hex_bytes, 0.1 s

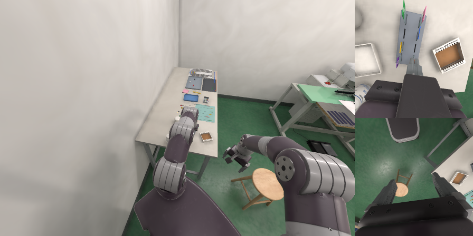R 315 672 268, 0 100 0, -63 0 77, 94. L 145 886 655, 13 97 23, 91 -2 -42, 0. Camera 963, 0 74 68, 100 0 0

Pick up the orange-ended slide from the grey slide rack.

8028077F97EF7F380E0008098017EC800800800FFF
